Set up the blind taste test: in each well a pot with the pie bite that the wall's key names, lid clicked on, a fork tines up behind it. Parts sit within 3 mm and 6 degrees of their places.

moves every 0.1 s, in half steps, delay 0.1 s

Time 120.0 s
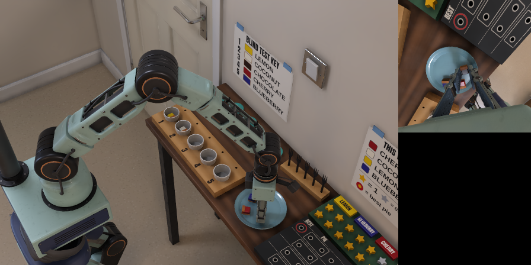C547 R539818466500600500485500401022e472689471

R456452561502522501500e452458525
R446462578500528500500e450460533
R442474583500530500500e451468540
R440482589501530503500
R438486586501532503500
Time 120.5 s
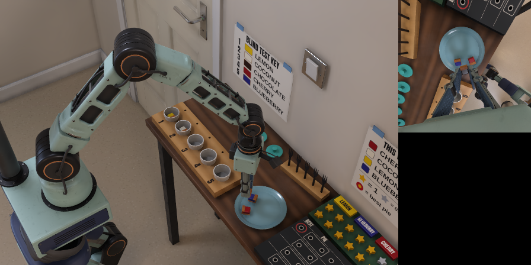C547 R526808485500600500463500407022e459679480

R440490587500532500500
R440494587500530500500
R438494588502532501500
R438496588502532501500
R438498588502532501500
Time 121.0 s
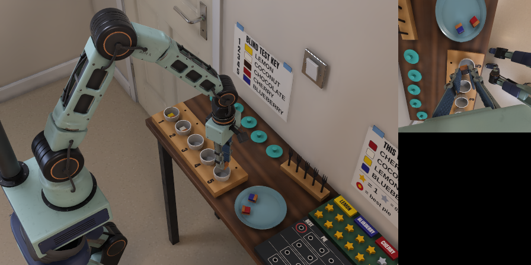C547 R510805508500600500437500422022e447674491

R440502589501532503500
R442504583501530503500
R446506576502528501500
R459506559502522501500
R473504539500514500500
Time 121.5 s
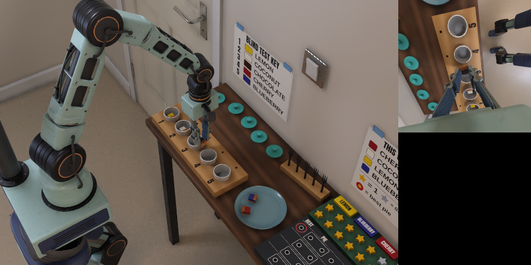C547 R494806531500600500418500443022e439674500

R487502519
hold
hold
hold
hold
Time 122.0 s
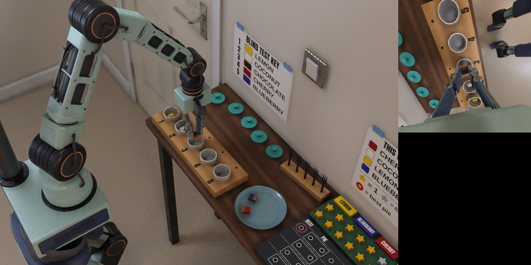C547 R492807534500600500416500446022e438674501

R500512500
R501522498
R501524498
R501518498
R500512500
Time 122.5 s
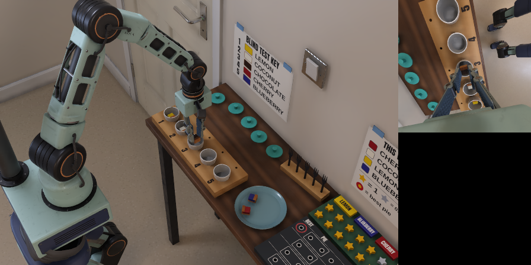C547 R492811534500600500416500446022e440676503

R500508500
hold
R500502500
hold
hold
hold
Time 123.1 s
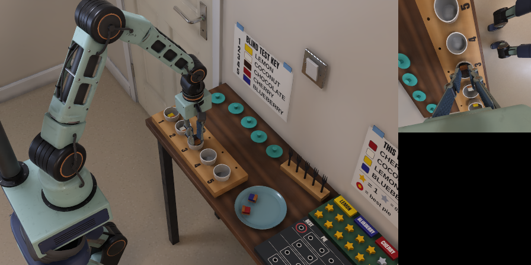C547 R492812534500600500416500446022e441677504

R500500500502500501509
hold
hold
hold
R501488496498502499500
R506470489498504499500
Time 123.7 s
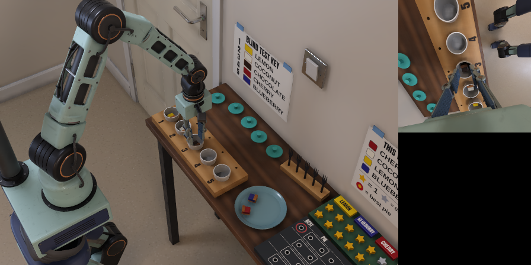C547 R492812534500600500416500446031e441676503

R520462469500512500500
R537472439499522502500
R549486418499528502500
R554498411500532500500
R555504407500532500500
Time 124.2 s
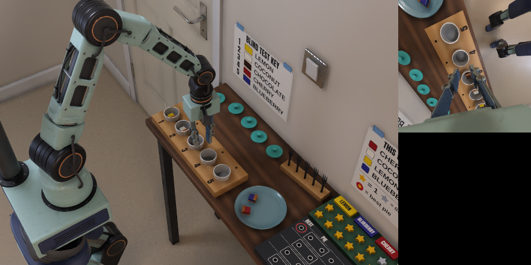C547 R500805519500600500408500462031e442674496

R555510409500532500500
R554514411500532500500
R557516410500532500500
R554520411498532499500
R553522413498530499500
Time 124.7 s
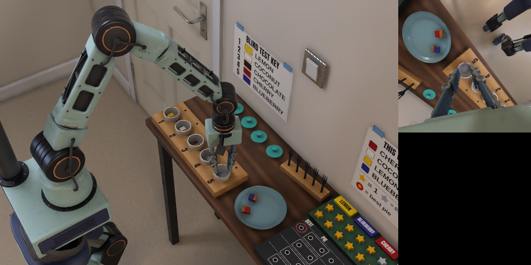C547 R516809495499600501400499492031e454678491

R550528416499530497500
R549532420501528498500
R539530435500522500500
R527524455498516499500
R515516476499510497500
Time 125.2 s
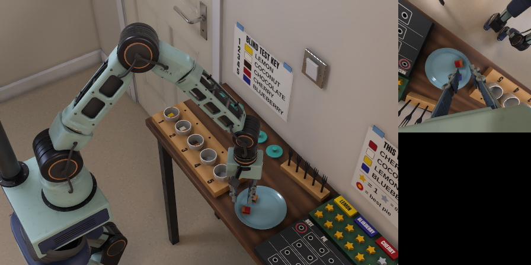C547 R528816474499600501401499517031e466686486

R505508491
hold
hold
hold
hold
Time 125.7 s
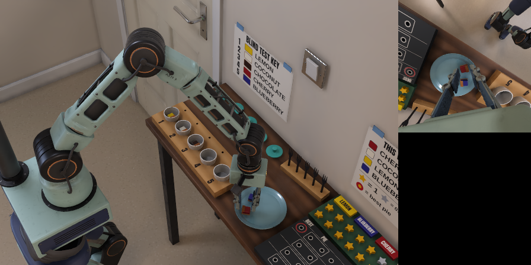C547 R529818472500600500402500520031e467687486

R502506501
R501512503
R501516503
R500514500
hold
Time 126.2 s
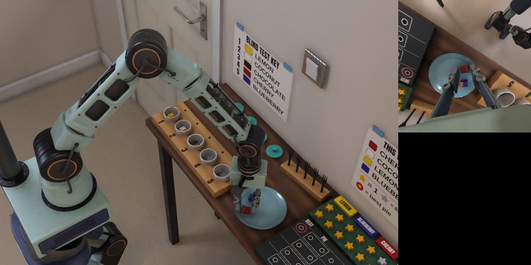C547 R529821472500600500402500519031e468688486

R500504500
R500502500
hold
hold
R500500500500500500493
hold
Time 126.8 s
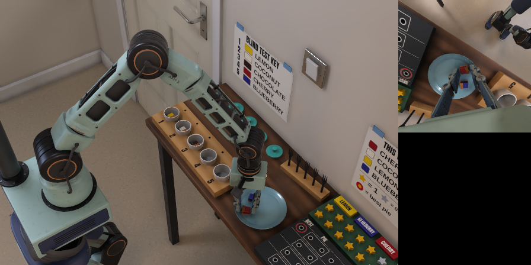C547 R529821472500600500402500520031e469688486

hold
hold
R500496500
R497478501500496500500
R496458505500490500500
